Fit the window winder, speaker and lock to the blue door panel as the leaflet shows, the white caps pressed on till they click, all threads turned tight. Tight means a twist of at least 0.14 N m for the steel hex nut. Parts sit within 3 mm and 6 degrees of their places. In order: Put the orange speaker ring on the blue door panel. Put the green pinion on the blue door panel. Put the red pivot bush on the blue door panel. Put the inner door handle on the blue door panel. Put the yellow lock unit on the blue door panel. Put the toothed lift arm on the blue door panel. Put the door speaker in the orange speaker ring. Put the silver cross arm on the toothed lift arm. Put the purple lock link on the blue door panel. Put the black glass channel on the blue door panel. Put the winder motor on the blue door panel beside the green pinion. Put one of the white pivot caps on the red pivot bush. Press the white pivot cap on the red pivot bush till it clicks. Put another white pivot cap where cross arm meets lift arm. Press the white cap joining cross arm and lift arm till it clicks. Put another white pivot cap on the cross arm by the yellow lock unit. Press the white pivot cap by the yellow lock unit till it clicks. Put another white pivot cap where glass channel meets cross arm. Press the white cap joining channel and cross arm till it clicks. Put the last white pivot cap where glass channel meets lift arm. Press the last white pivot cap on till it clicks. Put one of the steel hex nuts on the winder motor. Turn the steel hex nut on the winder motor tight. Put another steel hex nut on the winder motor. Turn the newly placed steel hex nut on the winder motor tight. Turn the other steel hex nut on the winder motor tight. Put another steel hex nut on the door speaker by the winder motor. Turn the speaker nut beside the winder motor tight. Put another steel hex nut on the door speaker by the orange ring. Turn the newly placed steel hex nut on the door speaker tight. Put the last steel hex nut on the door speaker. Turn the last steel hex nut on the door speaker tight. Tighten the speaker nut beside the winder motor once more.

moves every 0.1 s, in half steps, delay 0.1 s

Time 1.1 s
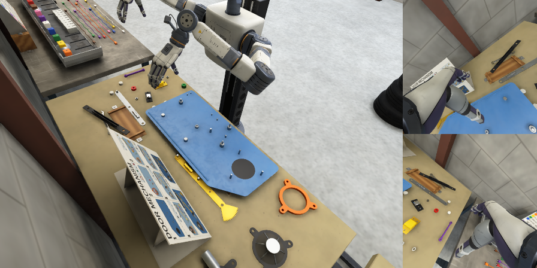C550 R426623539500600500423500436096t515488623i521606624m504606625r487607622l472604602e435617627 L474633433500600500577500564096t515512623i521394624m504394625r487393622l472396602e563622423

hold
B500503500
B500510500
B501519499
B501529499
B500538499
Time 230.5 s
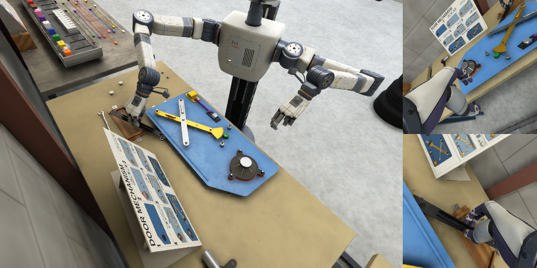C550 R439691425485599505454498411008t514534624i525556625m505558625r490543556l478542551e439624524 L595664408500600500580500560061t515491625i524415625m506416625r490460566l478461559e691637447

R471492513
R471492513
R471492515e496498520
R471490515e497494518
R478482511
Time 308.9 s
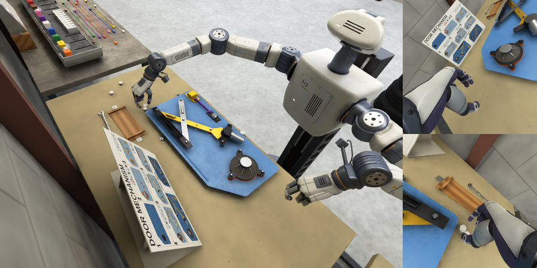C550 R442693457500600500421500438022t515521625i515572626m506543574r490541566l479539560e532634511 L592663327500600500600500503047t515484624i524422625m506422625r490459566l479461560e693638303

hold
R499506498
R499516498e496500493
R501524498502498499500
R499526498
R499524498
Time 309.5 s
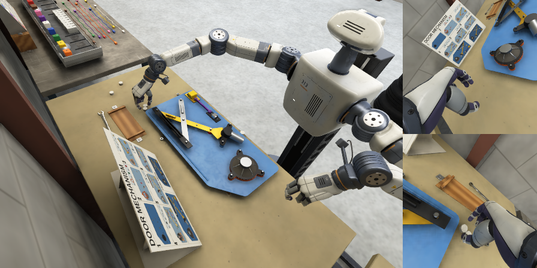C550 R442697457500600501422501437022t515521625i515572626m506543574r490541566l479539560e531635510 L592663327500600500600500503047t515484624i524422625m506422625r490459566l479461560e693638303

R500522500
R501516502
hold
hold
Rt500507500i500495500
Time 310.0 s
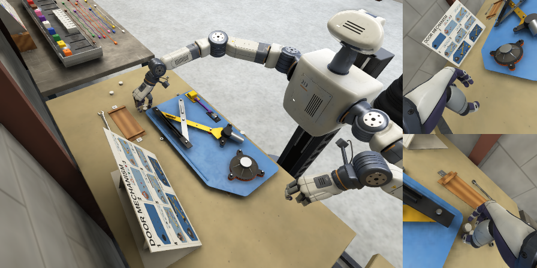C550 R442700457500600500422500437022t515521625i515572626m506543574r490541566l479539560e531637510 L593663327500600500600500503047t515484624i524422625m506422625r490459566l479461560e693638303

hold
Rt500507500i500494500
Rt500506500i500494500
Rt500505500i500494500
R500504500t500505500i500493500
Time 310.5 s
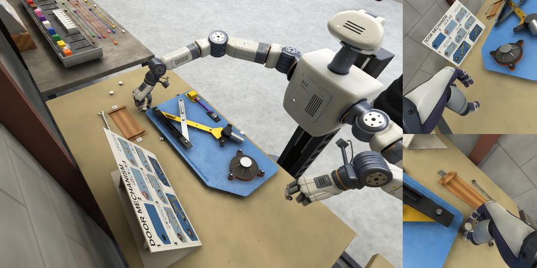C550 R442700457500600500422500437008t515531625i515565626m506543574r490541566l479539560e531637510 L593663327500600500600500503047t515484624i524422625m506422625r490459566l479461560e693638303

R500504500500500500500t500506500i501493500
Rt500505498i501494498
Rt501510496i502490496m500500498r500500498l500500498
Rt501514495i502486495m500500497r500500497l501500497
hold
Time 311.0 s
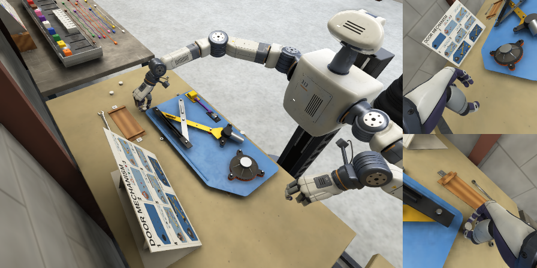C550 R442700457500600500422500437006t515533624i516563625m506543572r490541564l479539558e531637510 L592663327500600500600500503047t515484624i524422625m506422625r490459566l479461560e693638303

Rm500500497r500500497l501501497
Rt501512496m500500497r500500497
Rm500500497l500500498
Rm500500497r500500497l500500498
hold
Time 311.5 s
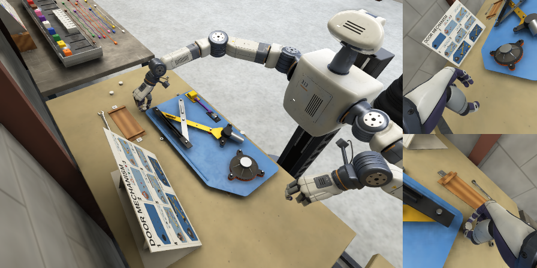C550 R442700457500600500422500437006t515533624i515563625m507544568r490540560l479540554e531637510 L593663327500600500600500503047t515484624i524422625m506422625r490459566l479461560e693638303

Rm500500497r500501497l500501498
hold
Rm500500497r500501498l500501498
hold
R500496500
R500484500m500501499r499501499l500501499
R500468500
R500450500
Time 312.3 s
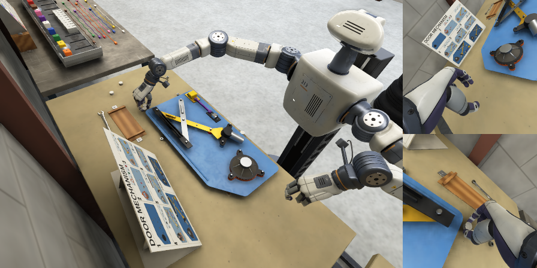C550 R442699457500600500422500437006t515533624i515563625m507544563r490542556l478542551e531636510 L592663327500600500600500503047t515484624i524422625m506422625r490459566l479461560e693638303

R499432498
R499412498
R499402498e504454499
R500402500e506454498
R502418499e503462495
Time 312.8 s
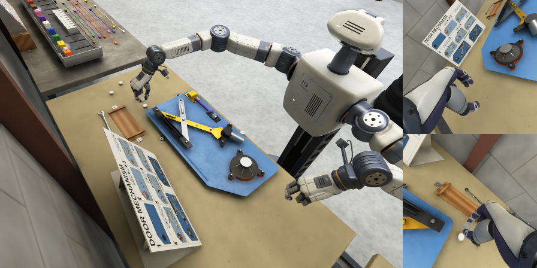C550 R442677457500600500422500437006t515533624i515563625m507545563r490542556l478542551e532627511 L592663327500600500600500503047t515484624i524422625m506422625r490459566l479461560e693638303

R500438500
R500462500
hold
R500496500
hold
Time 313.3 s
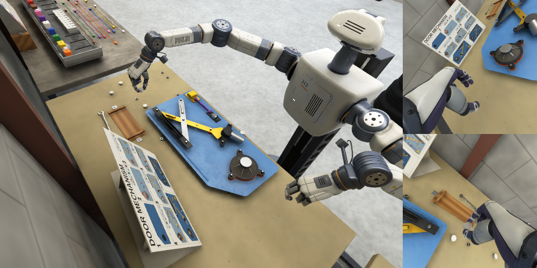C550 R442668457500600500422500437006t515533624i515563625m507545563r490542556l478542551e532623510 L592663327500600500600500503047t515484624i524422625m506422625r490459566l479461560e693638303

hold
hold
R500502500 B501498499
B501495497
B501495497
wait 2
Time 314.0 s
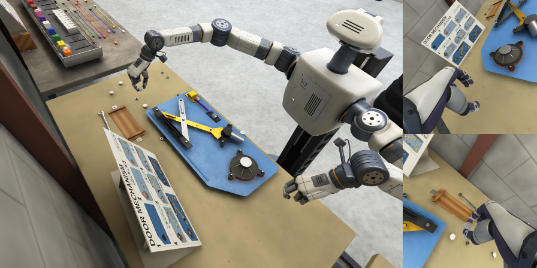C550 R441668459500600500422500438006t515533624i515563625m507545563r490542556l478542551e532623512 L590663329500600500600500502047t515484624i524422625m506422625r490459566l479461560e691638304

hold
hold
hold
hold
hold
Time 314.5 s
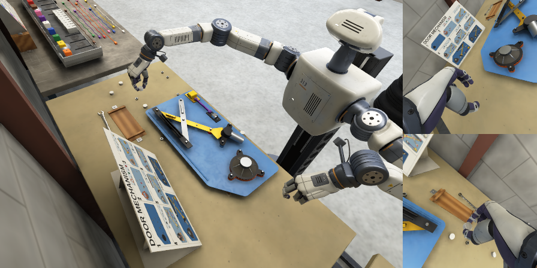C550 R441668459500600500422500438006t515533624i515563625m507545563r490542556l478542551e532623512 L591663328500600500600500502047t515484624i524422625m506422625r490459566l479461560e691638304

hold
hold
hold
R504500499
R522500489
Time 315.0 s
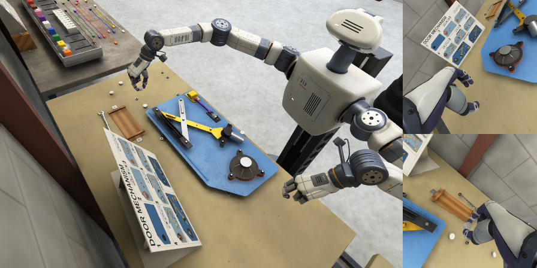C550 R441668459500600500422500438006t515533624i515563625m507545563r490542556l478542551e532623512 L591663328500600500600500502047t515484624i524422625m506422625r490459566l479461560e691638304

R546502478
R577502464
R601502453
R619502445e528480550
R626504441e527478542
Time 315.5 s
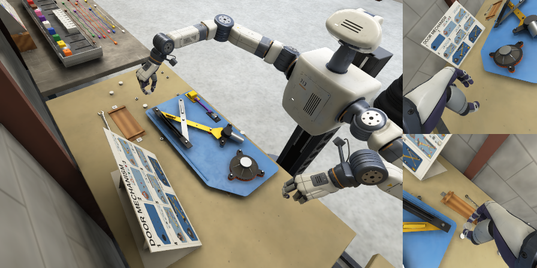C550 R457669451500600500421500438006t515533624i515563625m507545563r490542556l478542551e537620523 L591663328500600500600500502047t515484624i524422625m506422625r490459566l479461560e691638304

R631504437
R631504437
R630504438
R631506437e503482497
R631504437e498478486
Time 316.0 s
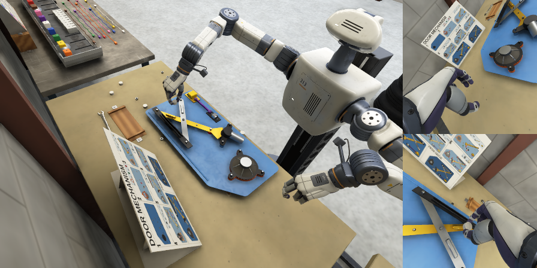C550 R489670436499600500422500438006t515533624i515563625m507545563r490542556l478542551e541616528 L591663328500600500600500502047t515484624i524422625m506422625r490459566l479461560e691638304

R630504438e493476477
R624504440e488472462
R615508444
R586514459
R557522474
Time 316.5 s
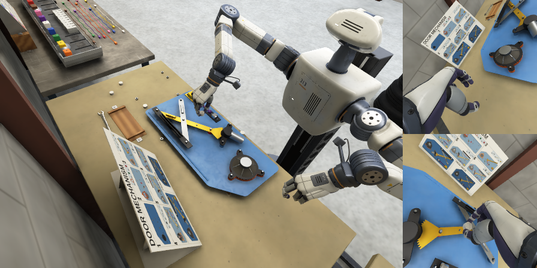C550 R521672421499600500422500438006t515533624i515563625m507545563r490542556l478542551e538611519 L591663328500600500600500502047t515484624i524422625m506422625r490459566l479461560e691638304

R529530487
R517536493
R507542496
R503544497
R500546500
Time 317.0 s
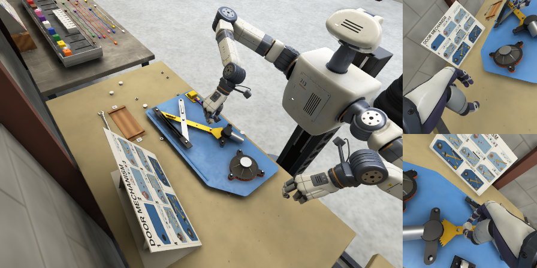C550 R526680419500600500422500438006t515533624i515563625m507545563r490542556l478542551e535614516 L591663328500600500600500502047t515484624i524422625m506422625r490459566l479461560e691638304

R500540500e493514492
R500526500
hold
Rt500511497i502486496r500501500
hold
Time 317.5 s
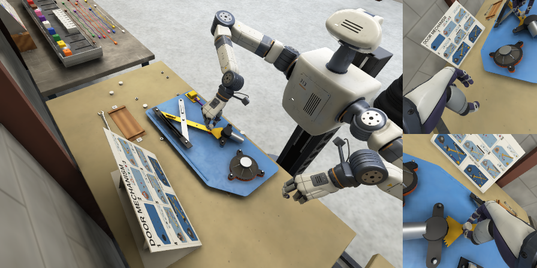C550 R526686419500600500422500438006t515533624i515563625m507545563r490542556l478542551e534616515 L591663328500600500600500502047t515484624i524422625m506422625r490459566l479461560e691638304

hold
hold
hold
R498498501
hold
hold
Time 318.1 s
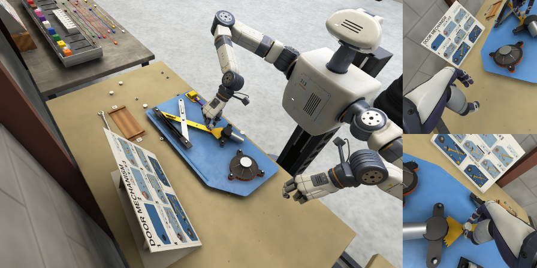C550 R525686419500600500422500438007t515532624i515563625m507545563r490543556l478542551e535616515 L591663328500600500600500502047t515484624i524422625m506422625r490459566l479461560e691638304

hold
R502506499
R502510499498500501500
hold
R501504502
hold
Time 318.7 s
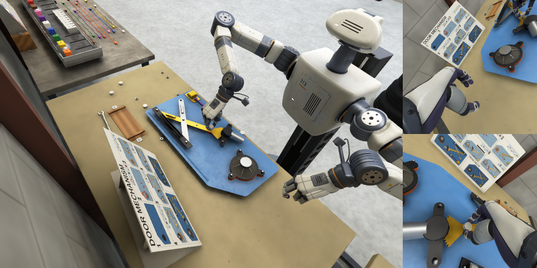C550 R526687419500600499422500438007t515532624i515563625m507545563r490543556l478542551e534617515 L591663328500600500600500502047t515484624i524422625m506422625r490459566l479461560e691638304

hold
hold
R500504500
R500508500
R500514500
R499514498
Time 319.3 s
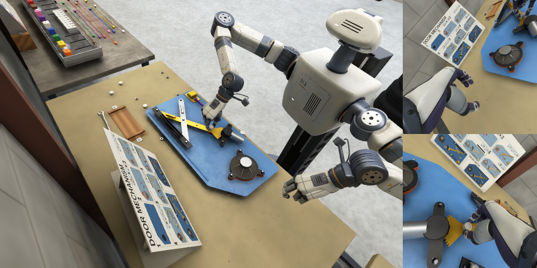C550 R526689419500600499422500438007t515532624i515563625m507545563r490543556l478542551e534617515 L591663328500600500600500502047t515484624i524422625m506422625r490459566l479461560e691638304

R499510498
R500504500
hold
hold
hold
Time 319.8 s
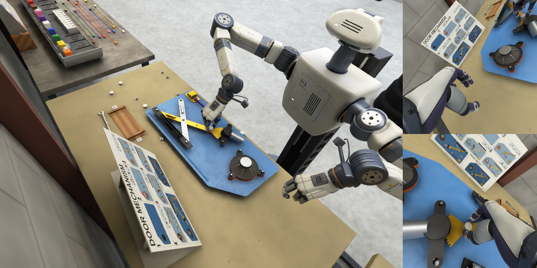C550 R526690419500600499422500438007t515532624i515563625m507545563r490543556l478542551e534618514 L591663328500600500600500502047t515484624i524422625m506422625r490459566l479461560e691638304

Rt501506498i501493498
Rt500499500i500499500
Rt500498500i500502500
Rt500496500i500504500
Rt500494500i500506500m500500502r500499502l500499501
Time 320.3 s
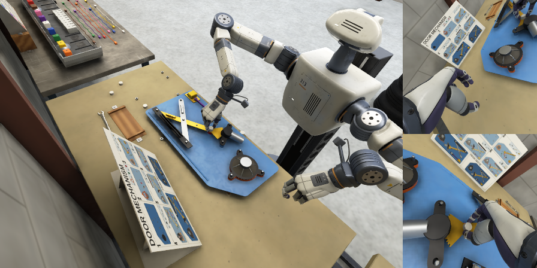C550 R526690419500600499422500438010t515529624i515565626m507545563r490543556l478542551e534618515 L591663328500600500600500502047t515484624i524422625m506422625r490459566l479461560e691638304

Ri500505500m500497504r500498504l501497503
Ri500502500m500498507r500499503l500499504
Rm500499507r500499506l500499503
Rm500501506l500501504
Rr500499505l501499505
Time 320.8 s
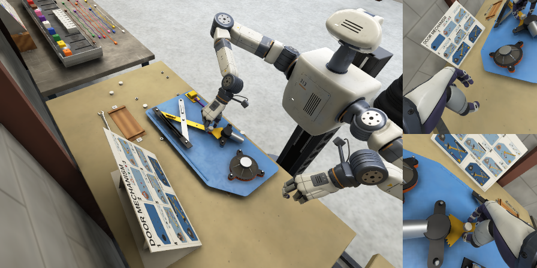C550 R526690419500600499422500438017t514524624i515569626m507543572r490541563l478540556e534618515 L591663328500600500600500502047t515484624i524422625m506422625r490459566l479461560e691638304

R500496500r500500502
R500488500m499501502r500500502
R500480500r500500501
R500478500
R500484500
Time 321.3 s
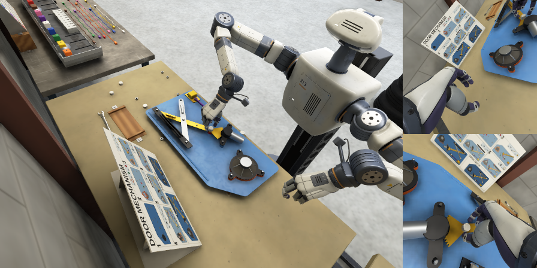C550 R526686419500600499422500438017t514524624i515569626m506544574r490540566l479539559e534617515 L591663328500600500600500502047t515484624i524422625m506422625r490459566l479461560e691638304

R500492500
hold
hold
Rt501505500i500494500
hold
Rt500505500i500494500
